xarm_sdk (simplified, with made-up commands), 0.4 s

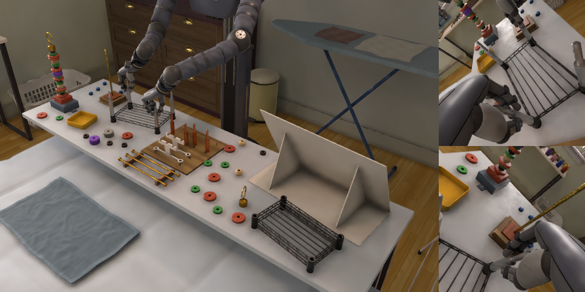R 552 -121 101, 0 0 -100, 20 -98 0, 11, tips 15 33 124, 24 58 125, 7 59 126, -10 43 56, -22 42 51. L 625 132 102, 0 0 -100, -17 98 0, 10, tips 16 -34 124, 24 -59 125, 5 -59 125, -10 -43 56, -22 -41 51. Base. Camera 1665 1278 982, -65 -51 -57, -62 79 0
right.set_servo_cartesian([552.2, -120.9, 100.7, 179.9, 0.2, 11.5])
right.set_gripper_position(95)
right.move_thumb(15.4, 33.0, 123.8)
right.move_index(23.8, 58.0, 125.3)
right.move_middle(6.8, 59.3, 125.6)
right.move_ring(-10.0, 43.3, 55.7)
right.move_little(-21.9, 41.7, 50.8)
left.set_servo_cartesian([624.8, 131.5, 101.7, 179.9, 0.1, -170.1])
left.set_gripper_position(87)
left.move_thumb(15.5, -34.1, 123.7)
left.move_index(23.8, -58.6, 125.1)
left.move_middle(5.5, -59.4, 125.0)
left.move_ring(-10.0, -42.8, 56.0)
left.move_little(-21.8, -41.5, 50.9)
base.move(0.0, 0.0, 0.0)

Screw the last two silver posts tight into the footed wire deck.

right.set_servo_cartesian([551.3, -120.8, 100.6, 180.0, 0.2, 28.0])
right.set_gripper_position(175)
right.move_thumb(15.6, 28.7, 123.9)
right.move_index(23.9, 62.3, 125.4)
right.move_middle(6.7, 64.7, 125.7)
right.move_ring(-10.1, 43.5, 55.6)
right.move_little(-21.5, 41.7, 50.8)
left.set_servo_cartesian([624.6, 132.2, 101.6, 179.9, 0.1, -153.2])
left.set_gripper_position(160)
left.move_thumb(15.6, -30.4, 124.0)
left.move_index(24.0, -62.9, 125.2)
left.move_middle(5.5, -63.7, 125.2)
left.move_ring(-10.1, -43.1, 55.8)
left.move_little(-21.4, -41.5, 50.9)
base.move(0.1, 0.0, 0.0)
